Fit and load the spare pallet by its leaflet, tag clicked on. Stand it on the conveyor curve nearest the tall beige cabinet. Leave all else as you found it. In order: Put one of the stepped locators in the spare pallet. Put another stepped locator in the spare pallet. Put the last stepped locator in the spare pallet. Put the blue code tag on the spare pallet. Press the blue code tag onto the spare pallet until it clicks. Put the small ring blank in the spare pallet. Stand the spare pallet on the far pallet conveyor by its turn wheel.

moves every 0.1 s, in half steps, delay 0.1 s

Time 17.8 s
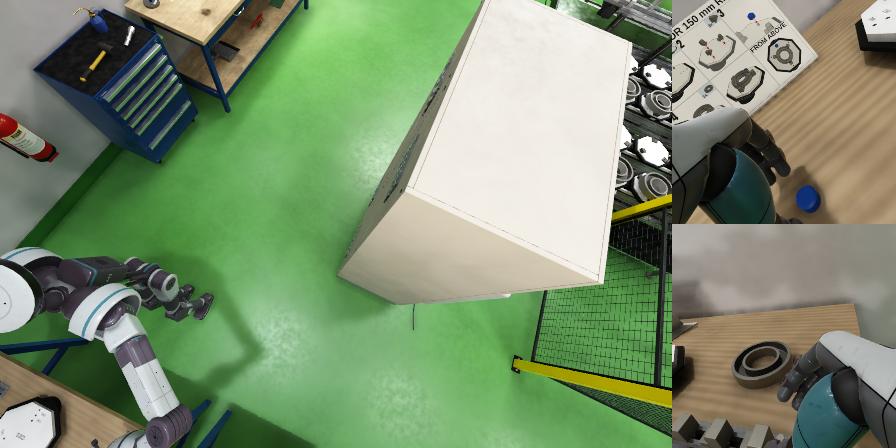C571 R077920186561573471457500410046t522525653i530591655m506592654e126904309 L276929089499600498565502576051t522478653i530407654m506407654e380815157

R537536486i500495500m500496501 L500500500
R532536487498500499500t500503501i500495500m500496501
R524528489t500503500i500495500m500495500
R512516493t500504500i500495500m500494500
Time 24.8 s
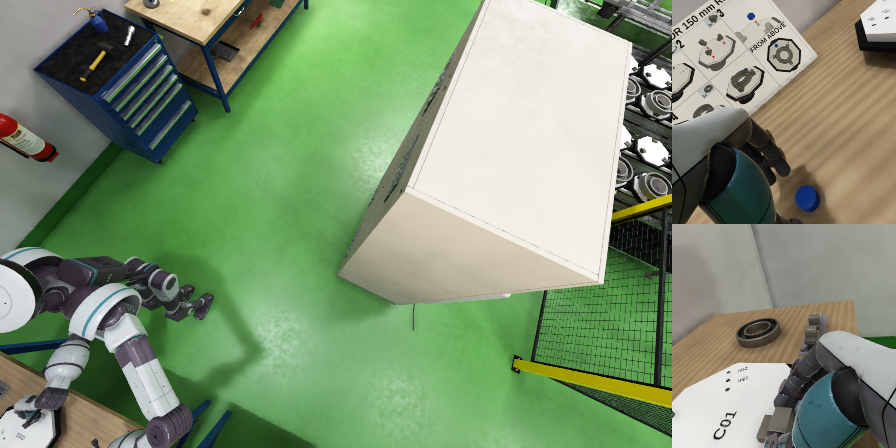C571 R183919142471573438409500542028t523530653i530579655m507578653e203935262 L276929089499600498565502576051t522478653i530407654m506407654e380815157

R504454519504498500500t499495499i500509500m499512501
R474438526519484507500t499491499i500512500m499513500
R441444529537468512500t499493500m500508500e411486490
R412462529549458517500t499498500e377478499
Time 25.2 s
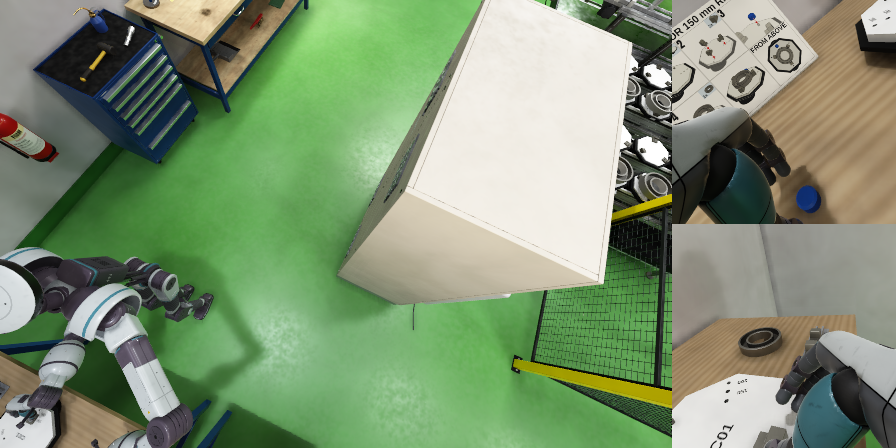C571 R181910146473577442407493535046t522523653i530589655m506591654e200934260 L276929089499600498565502576051t522478653i530407654m506407654e380815157

R401478524555454518500t500502501e368472506
R401488522556454520500e392474514
R405492522556454520500e435486520
R408496524556454520500e469498526
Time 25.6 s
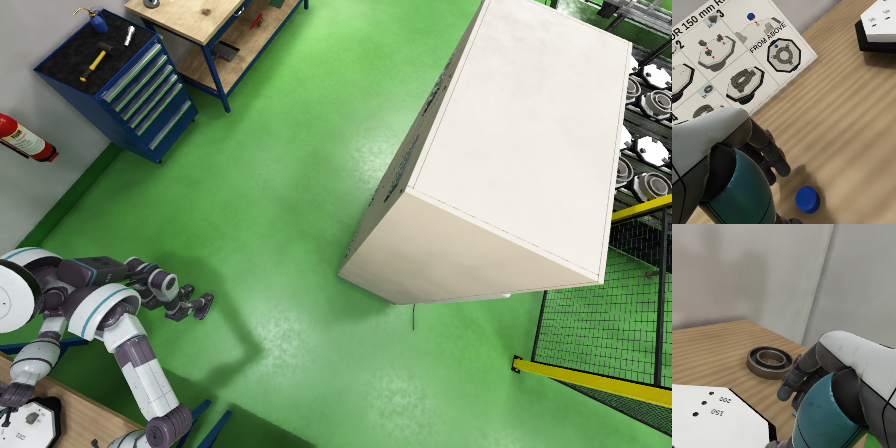C571 R161907152476592467404474497048t522524653i530592655m506592654e175930261 L276929089499600498565502576051t522478653i530407654m506407654e380815157

R409504527555452521500e487502527
R407514526554452520500e467496533
R406522528554454520500e428480542
R408530529554454520500e399466549
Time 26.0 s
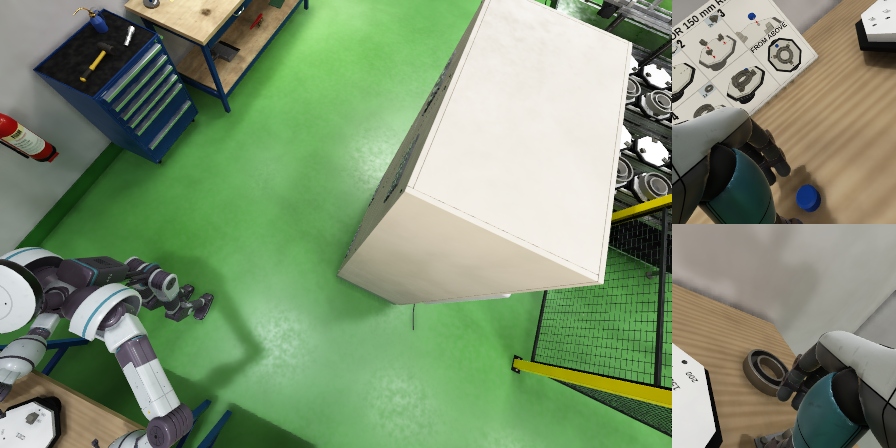C571 R142908158469595496416471454047t522524653i530592655m506592654e169929266 L276929089499600498565502576051t522478653i530407654m506407654e381815157

R408534532555452521500e392458557
R412540534555452521500e396452562
R415540533552454519500e402448561
R427538529545462515500e419452552
